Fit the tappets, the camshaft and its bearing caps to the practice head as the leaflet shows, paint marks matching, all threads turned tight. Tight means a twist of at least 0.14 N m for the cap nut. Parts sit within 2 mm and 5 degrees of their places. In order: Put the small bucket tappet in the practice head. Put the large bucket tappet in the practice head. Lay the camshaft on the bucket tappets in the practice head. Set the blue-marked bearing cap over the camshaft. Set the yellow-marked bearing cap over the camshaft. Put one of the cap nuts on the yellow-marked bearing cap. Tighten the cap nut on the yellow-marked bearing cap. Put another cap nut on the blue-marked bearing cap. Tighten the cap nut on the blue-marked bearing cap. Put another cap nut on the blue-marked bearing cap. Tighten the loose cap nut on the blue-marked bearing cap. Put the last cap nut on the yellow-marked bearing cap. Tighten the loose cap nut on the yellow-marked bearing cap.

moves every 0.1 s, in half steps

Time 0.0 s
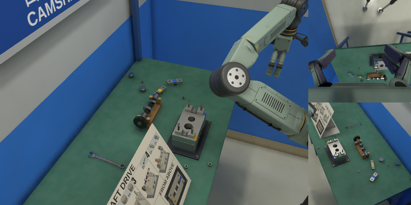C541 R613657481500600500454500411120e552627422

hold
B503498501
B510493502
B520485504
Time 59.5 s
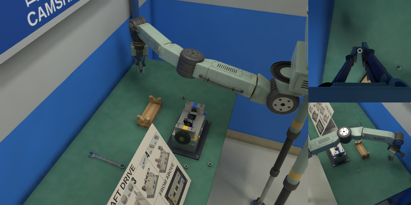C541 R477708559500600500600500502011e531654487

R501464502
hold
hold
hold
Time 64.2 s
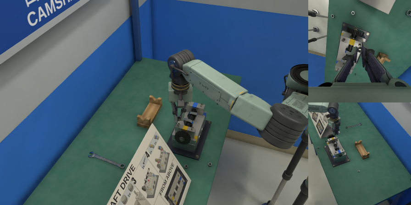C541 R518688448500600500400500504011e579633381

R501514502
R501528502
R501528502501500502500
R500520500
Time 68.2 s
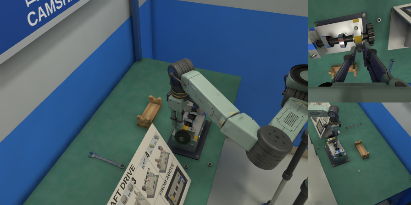C541 R518696448500600500448500415019e574652378

R500498500501500502500
hold
hold
hold
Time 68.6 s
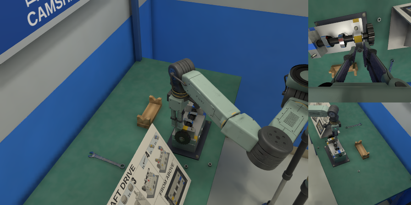C541 R518696448500600501448500415019e574652378

R500500500500454500500e506480501
R500500500499406498500
R500500500499386498500
R499500498500386500500
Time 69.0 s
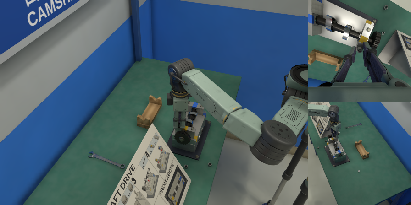C541 R518696448500600500510500401019e575647379

R499500498501384502500
R500498500500386500500
R500498500500382500500e513458508
R500500500502384499500e507484503
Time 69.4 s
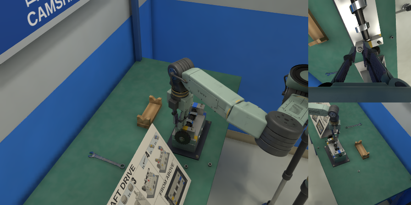C541 R518696448500600500581500442019e578639380

R500500500502382499500e504494499
R500500500500384500500e501504497
R500498500500384500500e500500500
R500500500500386500500e499506498
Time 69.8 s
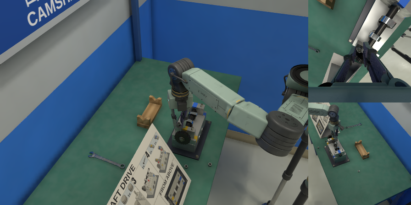C541 R518696448500600500597500523019e578639380

R499500498500386500500e500500500
R500500500500384500500e500498500
R500498500500384500500e499504498
R500500500500386500500
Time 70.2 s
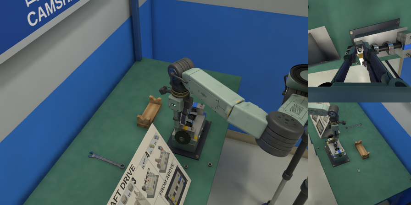C541 R518696448500600500547500588019e578639380

R500500500500382500500e500502500
R500498500500384500500e500500500
R500500500500384500500e499506498
R500500500500384500500e500498500
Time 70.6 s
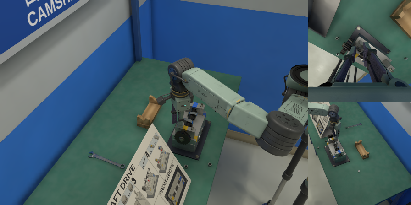C541 R518696448500600500465500594019e578639380

R501500502500384500500e500500500
R500500500500384500500e500500500
R500500500500384500500e503494501
R500500500502386499500e499504498
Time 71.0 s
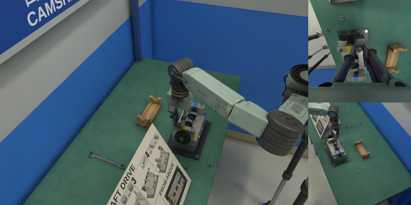C541 R518696448500600500407500536019e578638380

R500500500500400500500e500500500
R500500500500422500481
R501500502500454500500
R500500500500482500500
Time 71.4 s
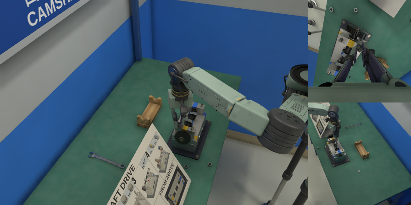C541 R518696448500600500401500490013e579637380

R500500500500498500500
hold
hold
R500500500500548500500
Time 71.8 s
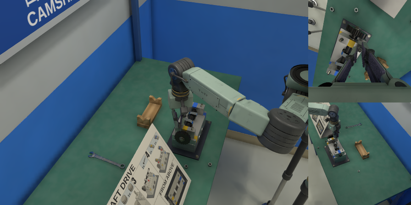C541 R519696448500600500401500490011e579637380

R500500500500596500500
R499500498500616500500
R499500498500618500500e487544492
R499500498500618500500
